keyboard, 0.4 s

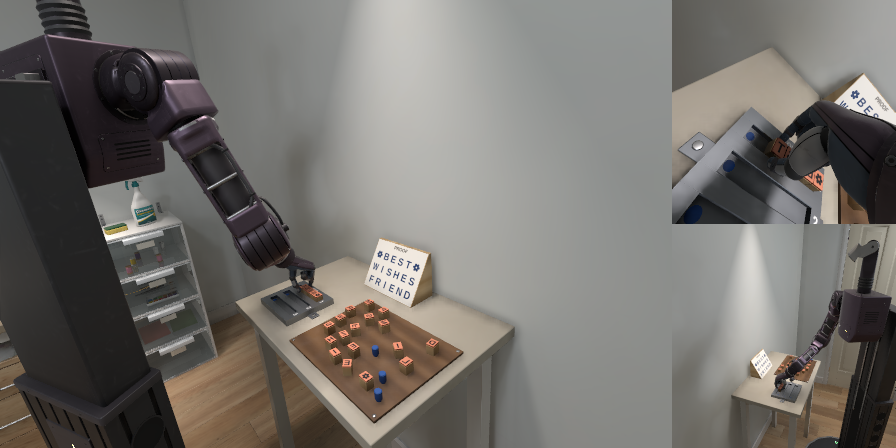R -148 465 887, 0 100 0, 80 0 60, 14, tips 12 21 104, 12 59 106, 5 38 53, -8 35 47, -18 35 43. Base. Camera 491, -4 30 95, 99 11 0

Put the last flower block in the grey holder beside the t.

> d1 r4 z2 thumb 0 -1 0 middle 0 -1 7 ring 0 0 6 little 0 -1 5
